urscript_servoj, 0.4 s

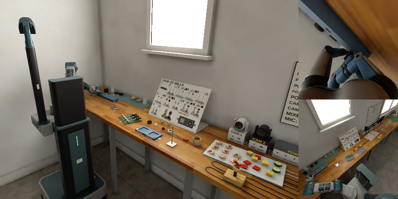R joints 58 -28 50 104 50 -13 -39, 453 -604 901, 4 -88 -47, 100 4 1, 21, tips 0 -20 157, -23 0 98, 0 20 157, 14 0 132. Torso joints 589. Base. Camera -1471 504 1558, 66 -67 -33, -71 -71 2
servoj([1.0045, -0.4844, 0.8717, 1.8135, 0.8699, -0.2192, -0.6740])
rq_move(221)
set_thumb([0.000, -0.020, 0.157])
set_index([-0.023, 0.000, 0.098])
set_middle([0.000, 0.020, 0.157])
set_ring([0.014, 0.000, 0.132])
set_torso([0.589])
set_base([0.000, 0.000, 0.0000])

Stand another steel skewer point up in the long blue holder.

servoj([0.9623, -0.5101, 0.7980, 1.9174, 0.9167, -0.1760, -0.5992])
set_thumb([0.000, -0.021, 0.157])
set_index([-0.023, 0.000, 0.099])
set_middle([0.000, 0.020, 0.158])
set_ring([0.017, 0.000, 0.130])
set_base([0.000, 0.000, -0.0004])
